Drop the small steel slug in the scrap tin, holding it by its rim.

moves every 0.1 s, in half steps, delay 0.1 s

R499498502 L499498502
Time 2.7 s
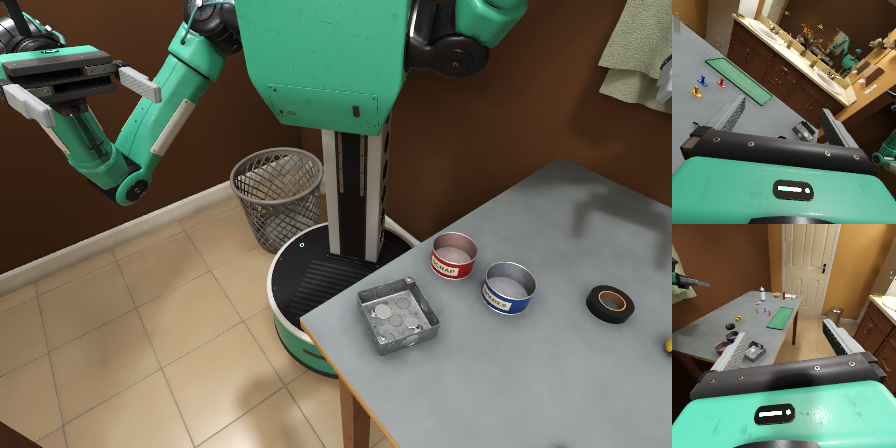C543 R433551352578511438440482422110e375627426 L609564355442519421420466550110e582483385

R505502502501500503500
R513508501502502505500
R528518497507502510500
R547532493510504516500
R562544489513506524500
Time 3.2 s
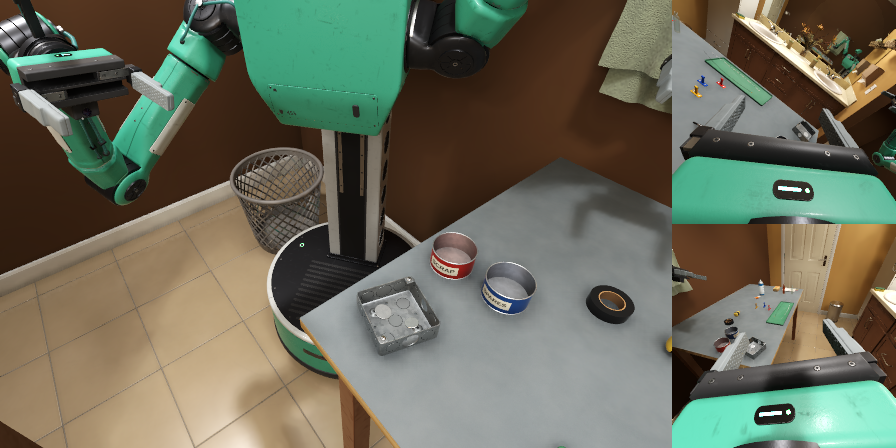C543 R438555351576518438440482422110e374626425 L608564355442519421420466550110e582483385

R573552489515506529500
R580556488519506531500e519470449
R581556487519506531500e529470441 L500498504
R583556487519506531500
R580556488519508531500
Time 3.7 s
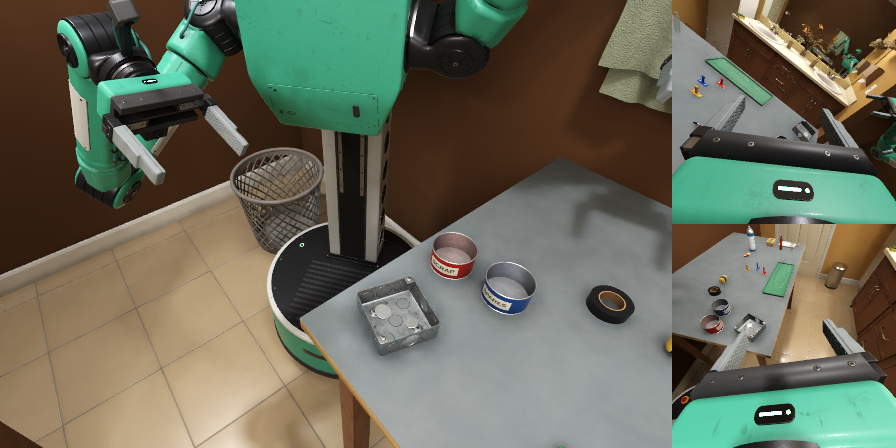C543 R459570347564547439442478422110e378618414 L609564355442519421420466550110e582483385

R580556488519508531500
R581556487519506531484
R578556487519504531500e567470440
R576558488520504529468
R576560488521502525500
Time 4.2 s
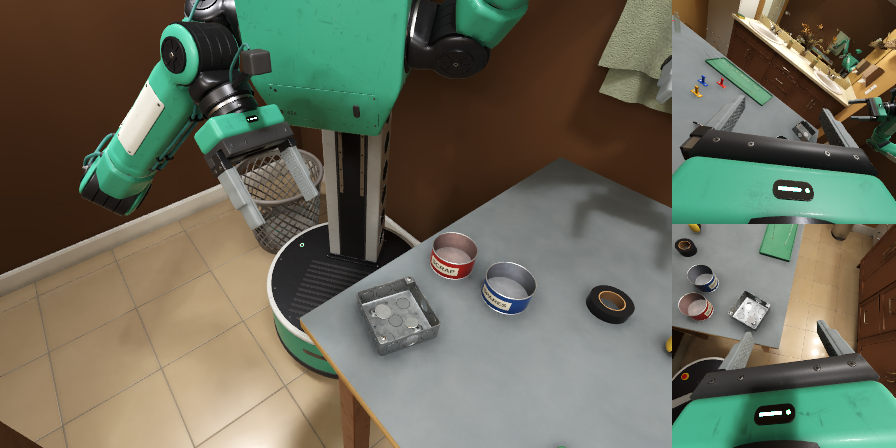C543 R482586343543573447444475421084e392609397 L609564355442519420420466550110e582483385

R576562488524498524484e560460455
R571562489527498523500e557452458
R569562488528498521484e563458463
R571564489528496521500e570458466
R571564489528494521484e572448467
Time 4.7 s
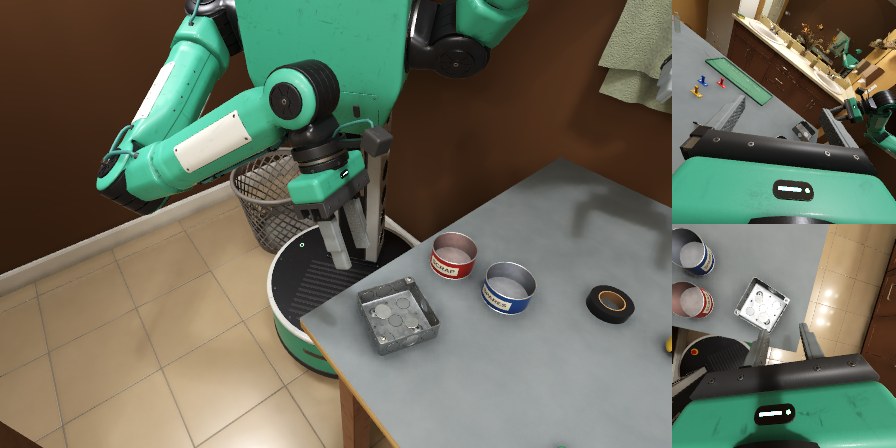C543 R503604339524592468450483415045e411598385 L609564355442519420420466550110e582483385

R569564490528496521500e576440469
R564562490528496521500e584444475
R554554492525496518500e581450482
R538544493520498514500e570468490
R522532495516498509500e552484497
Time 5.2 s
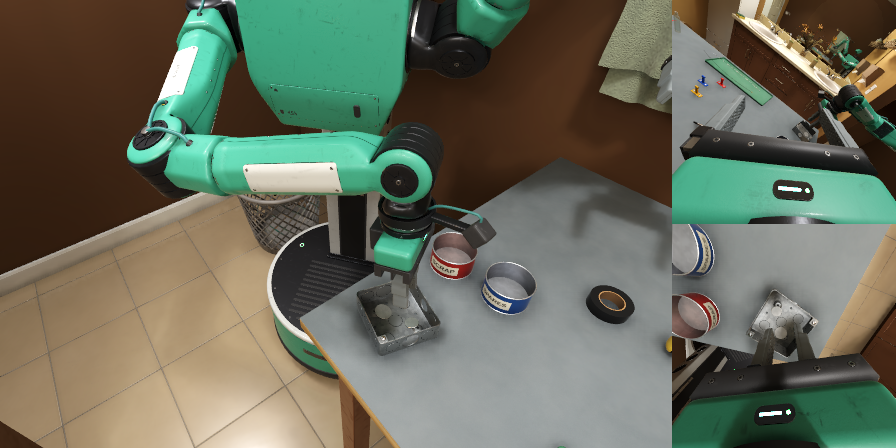C543 R520621336504600493456496410029e432584378 L609564355442519420420466550110e582483385

R509520500508498506500e529488498
R502508501504498502500e512490499
hold
R498498504500500500500
R500498504
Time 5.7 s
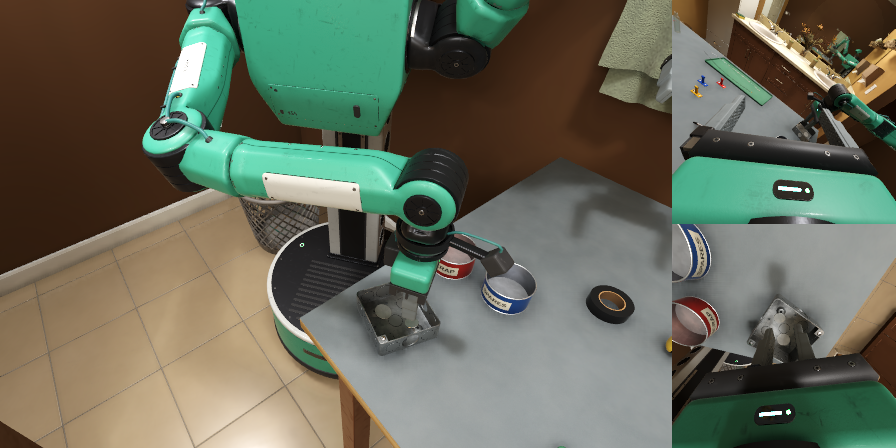C543 R522626336500600500458500409029e439580377 L609564355442519421420466550110e582483385

L499498502
hold
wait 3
R498498504
R498496505
hold
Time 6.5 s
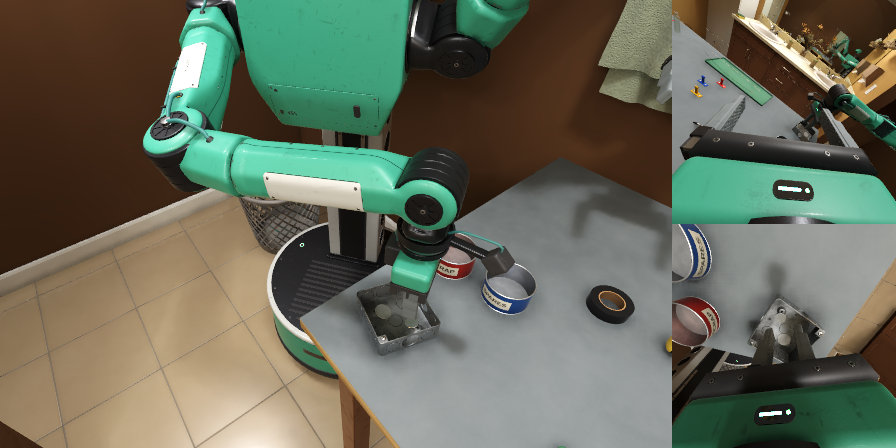C543 R523626336500600500457500410029e439580377 L609564355442519421420466550110e582483385

hold
hold
R498504504
R498512505500498500500
R498524508498496499500
R498534510498496499500
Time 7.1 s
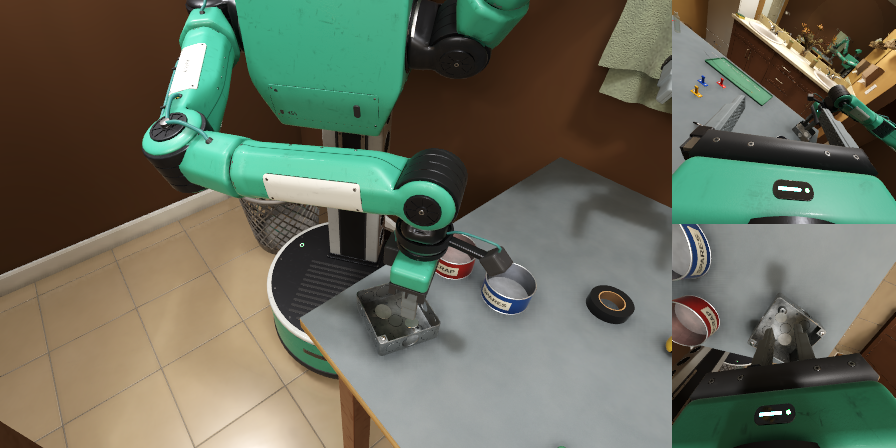C543 R522627337500600500458500409029e439581377 L609564355442519421420466550110e582483385

R497540507500496500500
R498542504
R499534502
R499522502
R498512504
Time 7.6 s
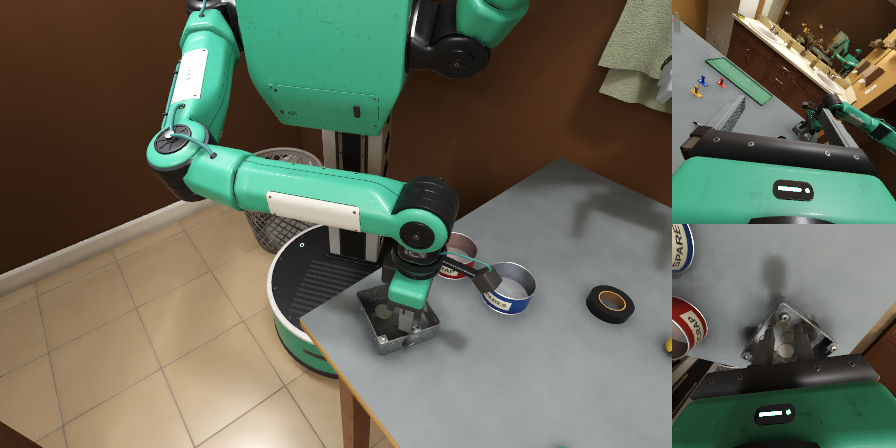C543 R522637338500600500461500408029e438586378 L609564355442519421420466550110e582483385

R497504503
R497500501
hold
hold
R501498503500500500496
hold
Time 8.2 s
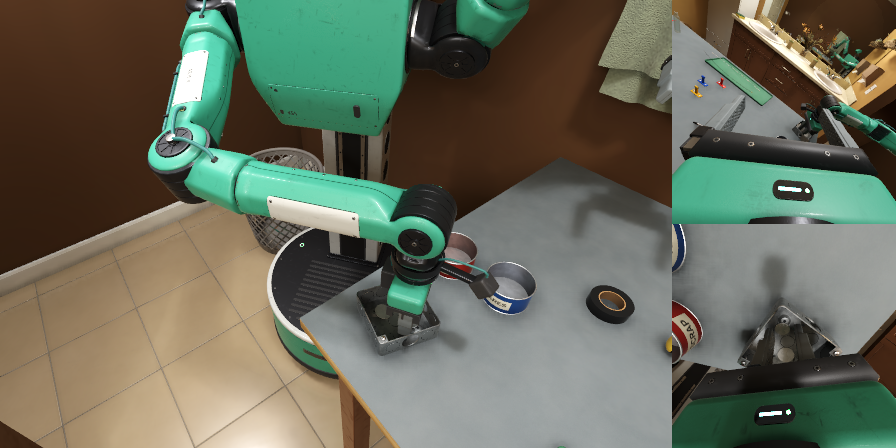C543 R522640338500600500460500408029e438587378 L609564355442519421420466550110e582483385

R498498504
R497498503498500499496
hold
R499498502500500500496
hold
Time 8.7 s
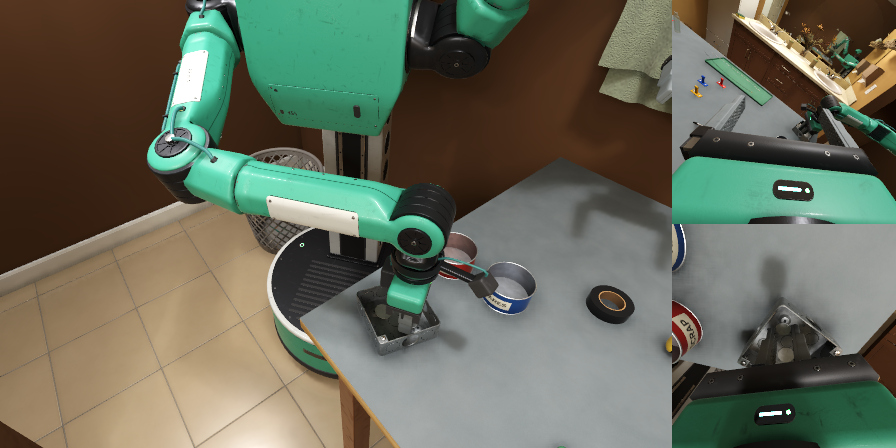C543 R522640338500600499460500408021e438587378 L609564355442519421420466550110e582483385

hold
hold
hold
R499490502
R499482502
R498466504
